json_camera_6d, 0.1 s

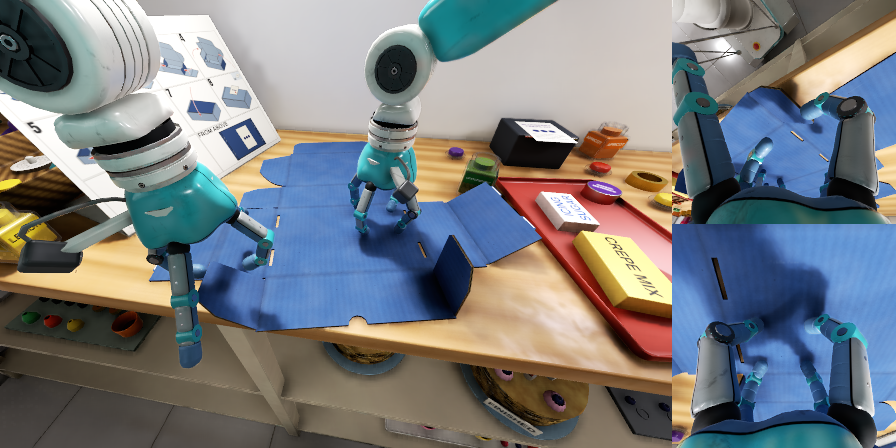R 71 -12 407, 0 75 66, -75 -44 49, 62, tips 0 -38 123, 37 0 123, 0 38 123, -37 0 123. L -123 53 278, 13 75 65, -99 15 3, 44, tips 0 31 112, 96 0 109, 0 -27 111, -94 0 110. Base. Head 0 41. Camera 273, 0 -75 -66
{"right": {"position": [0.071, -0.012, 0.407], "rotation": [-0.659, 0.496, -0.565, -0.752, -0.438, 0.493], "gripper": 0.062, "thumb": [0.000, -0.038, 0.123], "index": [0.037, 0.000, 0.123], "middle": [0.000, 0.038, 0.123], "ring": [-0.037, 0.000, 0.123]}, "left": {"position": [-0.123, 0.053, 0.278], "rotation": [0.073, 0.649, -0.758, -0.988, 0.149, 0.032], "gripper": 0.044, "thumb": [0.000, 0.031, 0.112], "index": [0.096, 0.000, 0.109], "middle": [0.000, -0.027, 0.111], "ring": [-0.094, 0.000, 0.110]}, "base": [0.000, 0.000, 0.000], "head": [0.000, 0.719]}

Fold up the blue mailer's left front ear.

{"right": {"position": [0.071, -0.001, 0.415], "rotation": [-0.658, 0.492, -0.570, -0.753, -0.434, 0.494], "gripper": 0.068, "thumb": [0.000, -0.038, 0.124], "index": [0.045, 0.000, 0.125], "middle": [0.000, 0.044, 0.124], "ring": [-0.044, 0.000, 0.125]}, "left": {"position": [-0.103, 0.044, 0.274], "rotation": [0.064, 0.649, -0.758, -0.989, 0.143, 0.039], "gripper": 0.035, "thumb": [0.000, 0.021, 0.109], "index": [0.096, 0.000, 0.108], "middle": [0.000, -0.027, 0.111], "ring": [-0.097, 0.000, 0.108]}, "base": [0.000, 0.000, 0.000], "head": [0.000, 0.719]}
